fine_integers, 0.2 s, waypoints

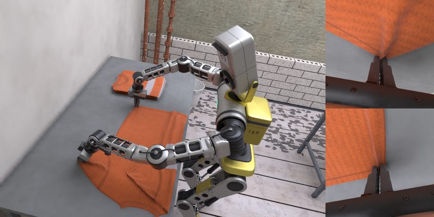R 568 -239 816, 1 1 -100, 100 1 1, 5. L 702 260 821, 49 0 -87, 0 100 0, 4. Base. Camera 252 906 1778, 10 -77 -63, -97 -20 10
56798,-23907,81590,22110,22282,157,456,70182,25974,82127,42,26326,-11,371,0,0,0

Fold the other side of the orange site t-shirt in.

55822,-23966,83468,21840,22020,667,0,67349,26126,86593,20,26348,83,579,-65,0,1
